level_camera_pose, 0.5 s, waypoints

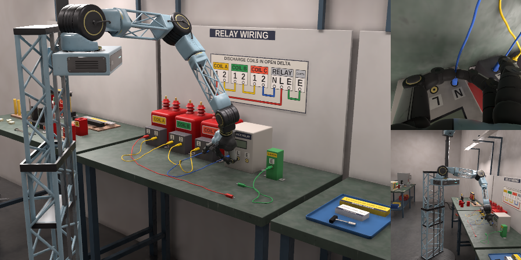R 133 709 2242, -2 87 49, -69 -37 62, 0, tips 0 -13 156, 30 102 173, 0 9 159, -30 95 176. Base. Camera 763, 0 24 97, 100 0 0
R533677810498587549431463562000t500500500i500500500m500500500r500500500 B500500500

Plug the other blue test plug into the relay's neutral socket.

R533677811t500520487i500494503m500468474r500499500
